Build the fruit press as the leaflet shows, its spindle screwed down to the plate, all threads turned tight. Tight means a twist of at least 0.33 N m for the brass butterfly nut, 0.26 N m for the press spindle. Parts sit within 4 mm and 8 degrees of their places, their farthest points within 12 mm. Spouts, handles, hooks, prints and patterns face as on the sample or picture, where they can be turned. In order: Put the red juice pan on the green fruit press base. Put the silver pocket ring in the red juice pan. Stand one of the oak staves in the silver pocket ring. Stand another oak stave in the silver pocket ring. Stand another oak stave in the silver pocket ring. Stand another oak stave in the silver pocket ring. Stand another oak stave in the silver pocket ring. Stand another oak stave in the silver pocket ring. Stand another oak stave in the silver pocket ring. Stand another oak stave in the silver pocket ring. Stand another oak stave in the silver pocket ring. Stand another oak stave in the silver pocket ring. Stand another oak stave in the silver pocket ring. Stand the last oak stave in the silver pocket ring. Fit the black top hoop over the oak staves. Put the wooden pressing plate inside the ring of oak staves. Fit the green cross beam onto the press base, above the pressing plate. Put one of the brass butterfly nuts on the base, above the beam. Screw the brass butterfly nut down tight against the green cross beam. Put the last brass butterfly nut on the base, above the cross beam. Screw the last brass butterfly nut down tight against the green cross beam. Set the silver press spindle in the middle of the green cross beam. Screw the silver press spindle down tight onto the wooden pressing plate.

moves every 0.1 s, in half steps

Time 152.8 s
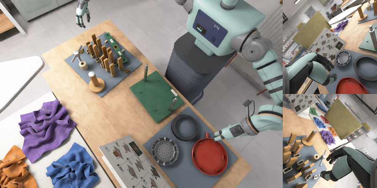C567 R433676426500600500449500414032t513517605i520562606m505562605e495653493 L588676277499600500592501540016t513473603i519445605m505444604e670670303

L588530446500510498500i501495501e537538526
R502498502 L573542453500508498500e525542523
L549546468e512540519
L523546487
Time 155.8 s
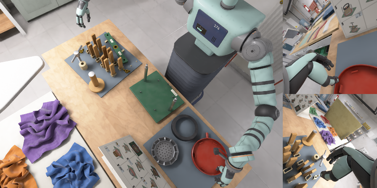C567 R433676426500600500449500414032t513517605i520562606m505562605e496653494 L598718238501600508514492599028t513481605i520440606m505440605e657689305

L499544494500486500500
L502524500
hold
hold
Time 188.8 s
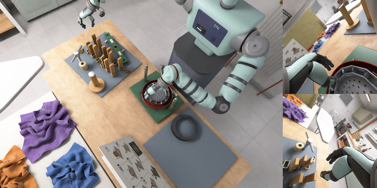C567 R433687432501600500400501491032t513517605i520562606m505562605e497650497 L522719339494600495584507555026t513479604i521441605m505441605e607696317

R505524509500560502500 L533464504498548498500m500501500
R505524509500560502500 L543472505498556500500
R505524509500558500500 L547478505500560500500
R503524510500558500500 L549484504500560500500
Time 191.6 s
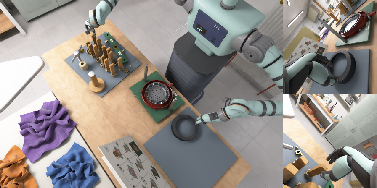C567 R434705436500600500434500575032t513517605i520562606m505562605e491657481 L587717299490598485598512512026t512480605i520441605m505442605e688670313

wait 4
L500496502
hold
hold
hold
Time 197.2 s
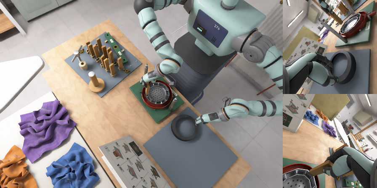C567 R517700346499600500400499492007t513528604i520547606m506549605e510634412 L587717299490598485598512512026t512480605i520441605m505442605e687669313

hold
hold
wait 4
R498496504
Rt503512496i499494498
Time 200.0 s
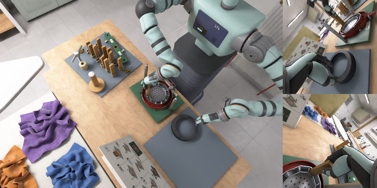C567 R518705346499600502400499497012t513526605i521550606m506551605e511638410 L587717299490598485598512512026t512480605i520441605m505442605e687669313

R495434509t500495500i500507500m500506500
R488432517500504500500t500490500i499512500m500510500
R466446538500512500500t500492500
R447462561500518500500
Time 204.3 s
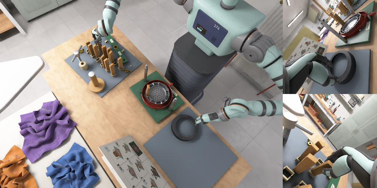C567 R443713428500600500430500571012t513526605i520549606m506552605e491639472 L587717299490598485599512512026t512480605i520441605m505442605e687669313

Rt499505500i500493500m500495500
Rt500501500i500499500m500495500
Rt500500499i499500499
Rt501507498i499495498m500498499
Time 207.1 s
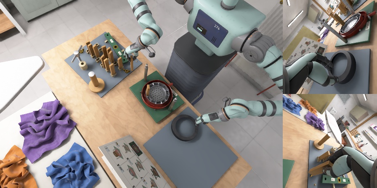C567 R496692377500600501400500495007t513528605i521546606m506549605e495627446 L587717299490598485598512512026t512480605i520441605m505442605e687669313

R527494398498466500500
R527494398498466500500
R529494400498468500500
R531496402498468498500
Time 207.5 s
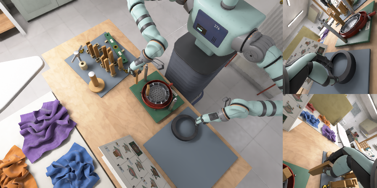C567 R502691354499600502404500471007t513528605i521546606m506549605e499632430 L587717299490598485598512512026t512480605i520441605m505442605e687669313

R540500407498470498500
R549504420496472500500
R561514453496472500500
R563526485498476500500
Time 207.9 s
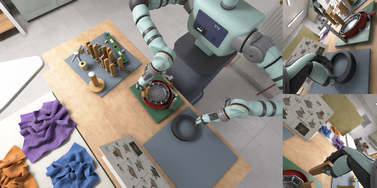C567 R513693337500600501413500450007t513528605i521546606m506549605e504638418 L587717299490598485598512512026t512480605i520441605m505442605e687669313

R545532503498484500500
R521532510498492500500i497491497
R507520507
hold
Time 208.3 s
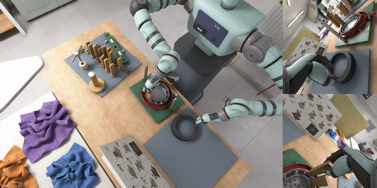C567 R519699338499600500417500444007t513528605i520546606m506549605e505642417 L587717299490598485598512512026t512480605i520441605m505442605e687669313

R500498502
R500498502500498500500
hold
R500496504
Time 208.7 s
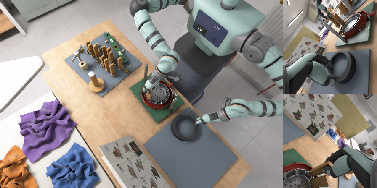C567 R519700337499600501418500443007t513528605i520546606m506549605e504642417 L587717299490598485598512512026t512480605i520441605m505442605e687669313

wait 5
R498498504
hold
R500496504
hold
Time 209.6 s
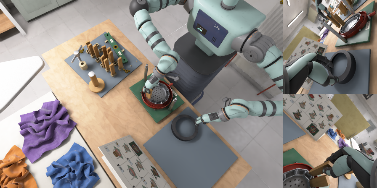C567 R519700338500600500418500443007t513528605i520546606m506549605e504642417 L587717299490598485598512512026t512480605i520441605m505442605e687669313

hold
R505500506500506498500
R509506509498508498500
R507514507498506500500
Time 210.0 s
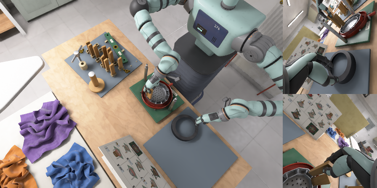C567 R520701338500600500416500446007t513528605i520546606m506549605e505642416 L587717299490598485598512512026t512480605i520441605m505442605e687669313

R504522504500502500500
R502524502
R500524502
R498522504
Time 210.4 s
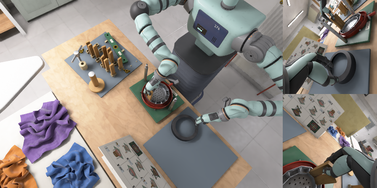C567 R521707338500600500416500446007t513528605i520547606m506548605e505645415 L587717299490598485598512512026t512480605i520441605m505442605e687669313

R500520504
R500510504
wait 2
Rt502509497i499493497m500496498
R500496502t501503499i500498499m500499499
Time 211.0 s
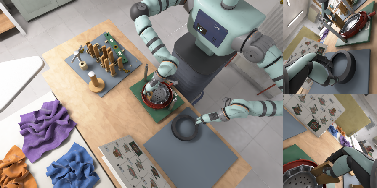C567 R521709338500600500416500446007t513528605i520546606m506548605e505647415 L587717299490598485598512512026t512480605i520441605m505442605e687669313

Rt500499500i500501500m500501500
R500490504t500499500i499502500m500502500
R500470504t500499500i499502500m500502500
R500450504500502500500t500498500i499502500m500503500
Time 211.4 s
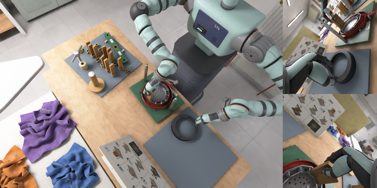C567 R521708338500600500416500446011t513526605i520548606m506550605e505645416 L587717299490598485598512512026t512480605i520441605m505442605e687669313

R491434511500512500500t500495500i500506500m500505500
R478428523500524500500t500492500i500511499m500508500
R454442541500538500500t500495500i500509499
R432462558500548500500t500498499
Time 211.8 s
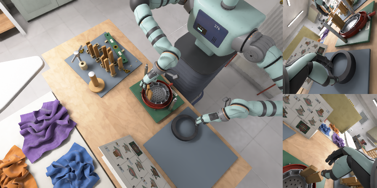C567 R515694343500600500407500462025t512519605i520557605m506557605e504635419 L587717299490598485598512512026t512480605i520441605m505442605e687669313

R421480565500554500500t500501500
R417492568502556500500e488480534
R415496570502558500500e486486534
R415500570502558500500i500499500e488488532
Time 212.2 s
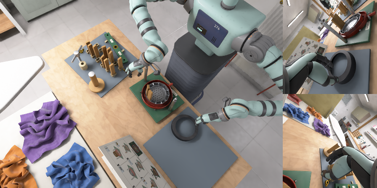C567 R497691357501600499400501503026t513520605i520559605m506559605e501629427 L587717299490598485598512512026t512480605i520441605m505442605e687669313

R417502570502558502500e491490525
R417504568500558502500
R415508568500558502500
R417514568502556500500
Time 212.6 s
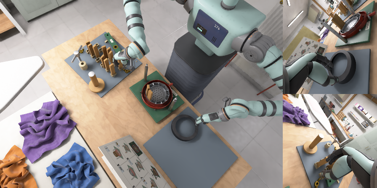C567 R479693372500600499411501546026t513520605i520558605m506559605e499628433 L587717299490598485598512512026t512480605i520441605m505442605e687669313

R426526561502550500500
R443538549500542502500e496518496
R467542530500526502500e499516490
R489538513500512500500e500516486
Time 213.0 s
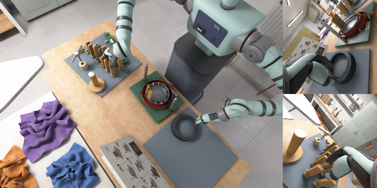C567 R466701382501600500429501571026t513520605i520558605m506559605e497631434 L587717299490598485598512512026t512480605i520441605m505442605e688669313

R500522504
hold
R500498502
hold
hold
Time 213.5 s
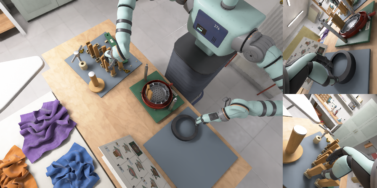C567 R466704382501600500430501572026t513520605i520558605m506559605e497632433 L587717299490598485598512512026t512480605i520441605m505442605e688669313

hold
hold
R504500500500500502500
R504506498
R502510500e505502487
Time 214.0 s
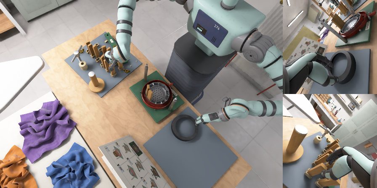C567 R466705381500600500430500572026t513520605i520558605m506559605e498632432 L587717299490598485598512512026t512480605i520441605m505442605e688669313

R502514502e503506490
R500514504
R500514504
R500514504
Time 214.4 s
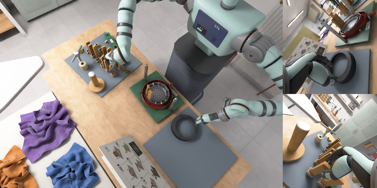C567 R467708381500600500430500572026t513520605i520558605m506559605e498634431 L587717299490598485598512512026t512480605i520441605m505442605e688669313

R500516502
R500516502
R500512502
R500506504
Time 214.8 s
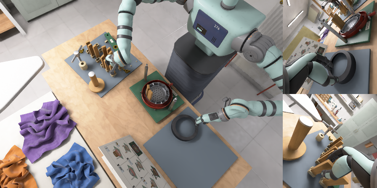C567 R467712381500600500430500572026t513520605i520558605m506559605e498636430 L587717299490598485598512512026t512480605i520441605m505442605e688669313

hold
hold
hold
R498498504t500506500i500495500m500495500
R497498506
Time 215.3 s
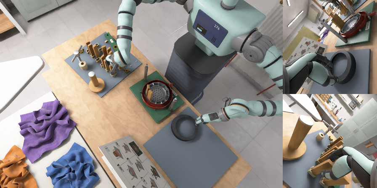C567 R466713381500600500430500572024t513521605i520557605m506558605e497636430 L587717299490598485598512512026t512480605i520441605m505442605e688669313

R497498506t500506500i500495500
Rt500506500i500495500m499495500
R500496504t500506500i500495500m500495500
Rt500506500i500495500m500495500
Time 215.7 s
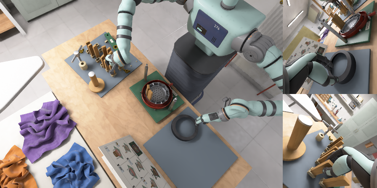C567 R466713382500600500430500572010t513528605i520551606m505552605e497636431 L587717299490598485598512512026t512480605i520441605m505442605e688669313

Rt500501500i500494500m500495500
Rt500505498i500498499m500499499
Rt501510496i499497498m499498498
Rt502515495i499497498m499497498
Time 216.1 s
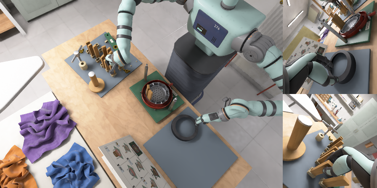C567 R466713382500600500430500572008t512529605i520549605m506551605e497636431 L587717299490598485598512512026t512480605i520441605m505442605e688669313

Rt502513496i499495498m499495498
Rt501511496
hold
R500488502
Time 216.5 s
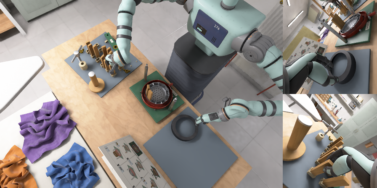C567 R466713382500600500430500572007t513531604i520550605m505551605e497636431 L587717299490598485598512512026t512480605i520441605m505442605e688669313

R500476502
R502464504
R502452502500498500500
R509442493500488500500
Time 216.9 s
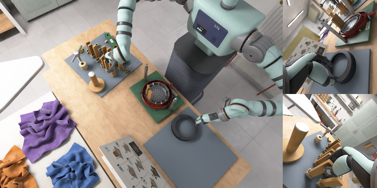C567 R466706382500600500430500571007t513530604i520550605m505551605e498632432 L587717299490598485598512512026t512480605i520441605m505442605e688669313

R522438477500474500500
R538448459500458500500
R550464444500446500500
R555478435500442500500
